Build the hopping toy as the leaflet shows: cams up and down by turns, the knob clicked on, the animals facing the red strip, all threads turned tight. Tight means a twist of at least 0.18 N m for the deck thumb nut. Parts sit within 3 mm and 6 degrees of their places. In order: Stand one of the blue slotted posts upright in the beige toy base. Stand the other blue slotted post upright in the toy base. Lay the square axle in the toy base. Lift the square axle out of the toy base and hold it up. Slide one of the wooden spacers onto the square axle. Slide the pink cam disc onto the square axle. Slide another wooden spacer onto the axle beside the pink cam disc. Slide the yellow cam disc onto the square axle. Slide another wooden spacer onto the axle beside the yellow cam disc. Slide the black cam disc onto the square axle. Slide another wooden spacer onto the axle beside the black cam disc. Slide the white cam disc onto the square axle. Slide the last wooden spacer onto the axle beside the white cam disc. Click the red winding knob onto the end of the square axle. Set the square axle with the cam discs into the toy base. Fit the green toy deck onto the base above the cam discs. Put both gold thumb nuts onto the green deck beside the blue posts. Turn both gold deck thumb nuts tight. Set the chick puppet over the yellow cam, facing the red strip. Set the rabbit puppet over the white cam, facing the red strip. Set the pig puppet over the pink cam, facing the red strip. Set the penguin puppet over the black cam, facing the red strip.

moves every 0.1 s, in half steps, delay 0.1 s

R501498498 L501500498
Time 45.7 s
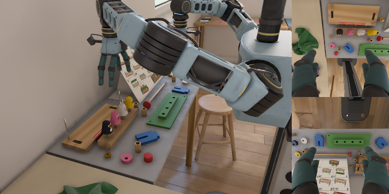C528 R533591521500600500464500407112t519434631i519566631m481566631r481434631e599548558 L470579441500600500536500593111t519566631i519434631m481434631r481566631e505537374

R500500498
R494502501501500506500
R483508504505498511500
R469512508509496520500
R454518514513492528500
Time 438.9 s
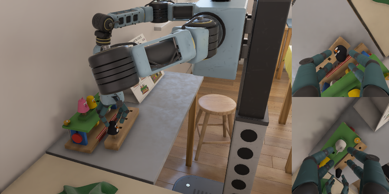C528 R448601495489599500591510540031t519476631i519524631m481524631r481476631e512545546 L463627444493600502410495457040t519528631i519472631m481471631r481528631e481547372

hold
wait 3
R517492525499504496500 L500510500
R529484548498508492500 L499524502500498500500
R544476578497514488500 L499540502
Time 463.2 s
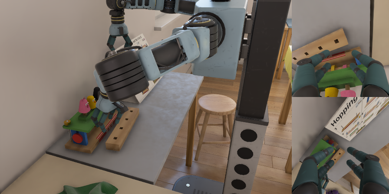C528 R465586526500600500592500539031t519476631i519524631m481524631r481476631e527539571 L457628442486598515434502425051t518534631i519467631m481467631r481533631e486548367

L458444397508576498500r500503500
L436476411511578501500
L417516434513578501500
L406552464516576504500
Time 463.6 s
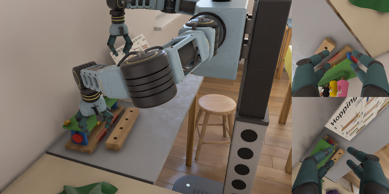C528 R465585526500600500592500539031t519476631i519524631m481524631r481476631e527539571 L449621425496597525408506462053t518535631i519466631m481466631r481534631e499546356

L404576489516576506500
L406586505519574510500
L412586512519570510500
L431570511515556511500
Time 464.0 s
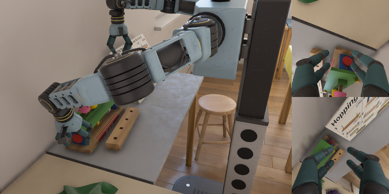C528 R465586526500600500592500539031t519476631i519524631m481524631r481476631e527539571 L432634422508593535400506507053t518535631i519466631m481466631r481535631e488549364

L453550512511540510500
L477528508506522507500
hold
L500504502
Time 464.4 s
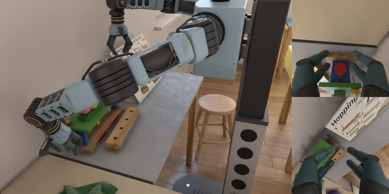C528 R465586526500600500592500539031t519476631i519524631m481524631r481476631e527539571 L423642424513591539405501530053t518535631i519466631m481466631r481535631e480555375

hold
hold
hold
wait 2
L506498509
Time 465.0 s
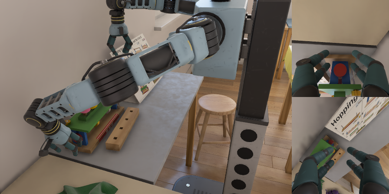C528 R465586526500600500592500539031t519476631i519524631m481524631r481476631e527539571 L423642424512591539405500530053t518535631i519466631m481466631r481535631e479556376

L509500518e496496507
L512502532e491496513
L514504538
L515502535
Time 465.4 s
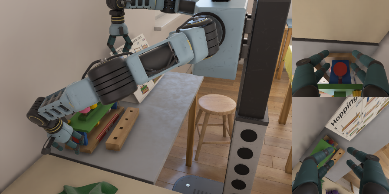C528 R465586526500600500592500539031t519476631i519524631m481524631r481476631e527539571 L424643427512591539405500530053t518535631i519466631m481466631r481535631e479555377

L514502530t500494500i500505500m500505500r500495500
L509500520t500490500
L507500511t500495500r500495500
Lt500495500i500505500m500505500r500495500
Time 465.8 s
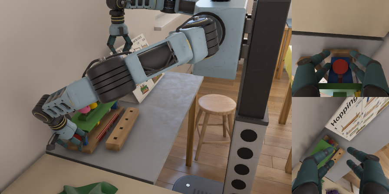C528 R465586526500600500592500539031t519476631i519524631m481524631r481476631e527539571 L426643432512591539405500530043t518528631i519469631m481469631r481531631e478555378

Li500505500m500505500r500495500
hold
Lt500498499i500504499m500504499r500495499
Lt500495498i500508498m500509498r500490497
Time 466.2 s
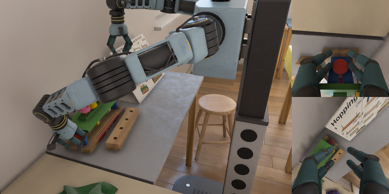C528 R465586526500600500592500539031t519476631i519524631m481524631r481476631e527539571 L426643432512591539405500530035t518525631i519474631m481473631r481528631e478555378

Lt500495499
Lm500509498
Lt500504502i500496502m500502501r500498501
L502498500500500502500
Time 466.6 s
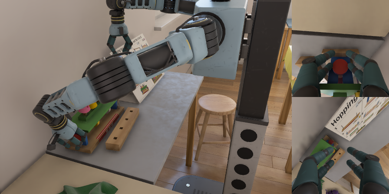C528 R465586526500600500592500539031t519476631i519524631m481524631r481476631e527539571 L426644432512591539405500530024t519520630i519480629m481473631r481527631e478555378

L502498500501500506500t500504501
L502498501502500510500m500504500r500496500
L504498501503500512500m500504499
L504498501505500513500m500505499r500495499
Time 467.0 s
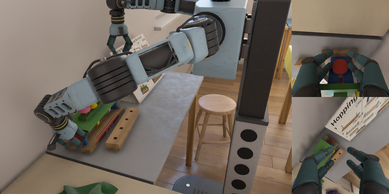C528 R465586526500600500592500539031t519476631i519524631m481524631r481476631e527539571 L426643432509591540405496530033t518525631i519475631m481473632r481527632e479555377

L502498501505500513500
L502498501503500512500m500505499r500494499
L502498501502500508500
Lm500506498r500494498
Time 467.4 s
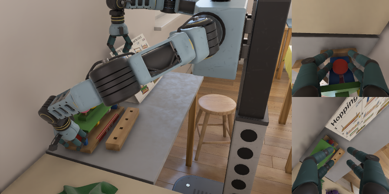C528 R465586526500600500592500539031t519476631i519524631m481524631r481476631e527539571 L426643432502591542405489530034t518525631i519475631m481473632r481527632e481555374

Lr500493498
Lm500507498
Lt500506500i500494500m500501499r500499499
Lt500510500i500490500m500495499r500505499
Lm500494499r500506499
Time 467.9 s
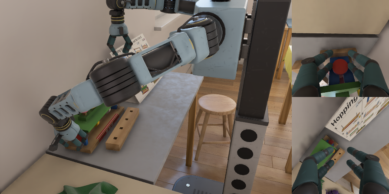C528 R465586526500600500592500539031t519476631i519524631m481524631r481476631e527539571 L426644432502591542405488530036t518527631i519474631m481473631r481527631e481555373

Lm500494500r500506499
Lr500505500
Lm500497501
L502498500t500503500i500496500m500495501r500505501
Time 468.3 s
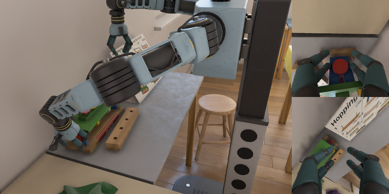C528 R465586526500600500592500539031t519476631i519524631m481524631r481476631e527539571 L426643432502591542405488530052t518535631i519466631m481467631r481533630e481555373

L500496492m500496500
L497494480
L496484458498494500500r500501500
L502470444495484497500
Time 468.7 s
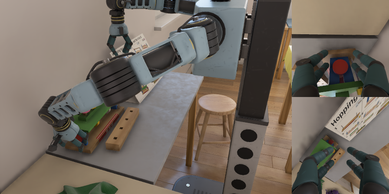C528 R465586526500600500592500539031t519476631i519524631m481524631r481476631e527539571 L425643431502591542405488530058t518537631i519463631m481462631r481538631e481554373

L532442449489460490500
L568420468485434483500
L600414504483416482500
L617422539483408482500
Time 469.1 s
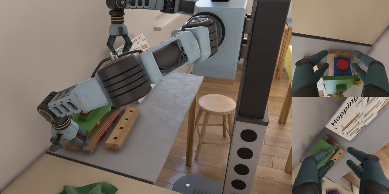C528 R465586526500600500592500539031t519476631i519524631m481524631r481476631e527539571 L429635422498593537401494510059t518538631i519462631m481462631r481538631e489549364

L622444568483406484500
L617466588486404487500
L598500601489406490500
L576530605492408494500e419512570
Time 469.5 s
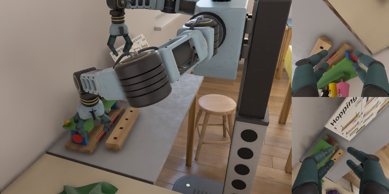C528 R465585526500600500592500539031t519476631i519524631m481524631r481476631e527539571 L449624431489597524411501455059t518538631i519462631m481462631r481538631e496546358

L545546588495426497500
L520546561498444499500
L506530533500468498500
L503514514500486500500
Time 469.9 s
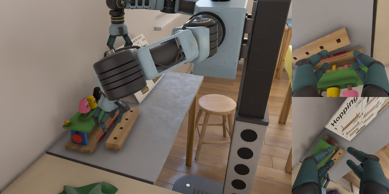C528 R465586526500600500592500539031t519476631i519524631m481524631r481476631e527539571 L458631446483598512441500419059t518538631i519462631m481462631r481538631e483549370

hold
hold
hold
hold
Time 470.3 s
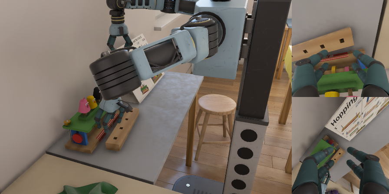C528 R465586526500600500592500539031t519476631i519524631m481524631r481476631e527539571 L458633448482598511446500416059t518538631i519462631m481462631r481538631e481550372

hold
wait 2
L501482489501512498500t500498500i500503500m500503500r500497500
L496462474501526498500t500494499i500509499m500509499r500491499
L478442446503550497500t500498500i500503500m500503500r500497500
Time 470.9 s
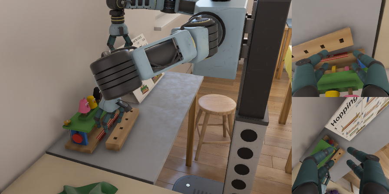C528 R465586526500600500592500539031t519476631i519524631m481524631r481476631e527539571 L458631447483598512443501418057t518537631i519464631m481463631r481537631e482550371

L456436424505570497500t500494499i500508499m500508499r500492499
L426452411509584496500t500501500i500498500m500498500r500502500
L401478409512590499500i500497500r500503500
L387512419517592502500m500496501
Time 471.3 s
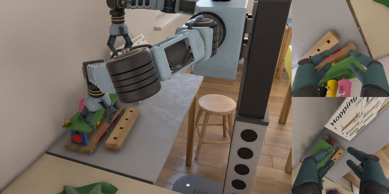C528 R465585526500600500592500539031t519476631i519524631m481524631r481476631e527539571 L449622434493597521415505448048t518533631i519468631m481468630r481532631e492546361

L384542432518592506500
L394572457521590509500
L412592479521584511500
L440590499519568512500e437544578
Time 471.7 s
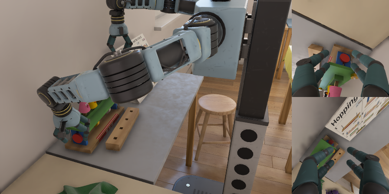C528 R465586526500600500592500539031t519476631i519524631m481524631r481476631e527539571 L430630423506594534400506501053t518535631i519465631m481465631r481535631e488548365

L467572508515550511500
L486542510508528508500
L500520506
hold
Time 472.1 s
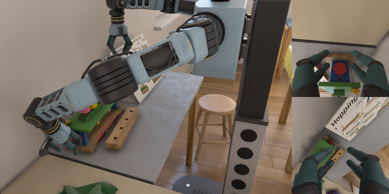C528 R465586526500600500592500539031t519476631i519524631m481524631r481476631e527539571 L423642423512591539404500529053t518535631i519465631m481465631r481535631e479555375

hold
hold
hold
hold
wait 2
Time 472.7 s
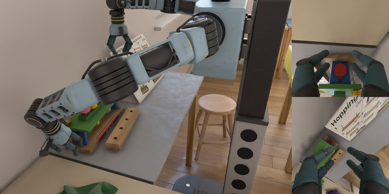C528 R465586526500600500592500539031t519476631i519524631m481524631r481476631e527539571 L423642424512591539405500530053t518535631i519465631m481465631r481535631e479555376

L502496501
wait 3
L505500511
L509500520
L512502532500502500500
L513502536
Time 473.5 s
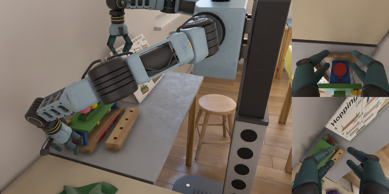C528 R465586526500600500592500539031t519476631i519524631m481524631r481476631e527539571 L424642425512591539404500530053t518535631i519465631m481465631r481535631e479555376

L513504536
L514504530t500495500i500505500m500506500r500495500
L509502520m500510500
Lt500495500i500505500m500505500r500495500
